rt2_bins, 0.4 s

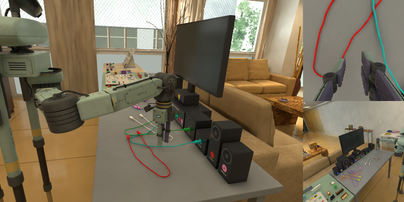R 692 -201 90, 1 -1 -100, 68 74 0, 27. Base. Camera 477 -856 487, 23 92 -32, 97 -23 4

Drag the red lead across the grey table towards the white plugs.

0 101 67 112 130 128 93 199 128 128 128
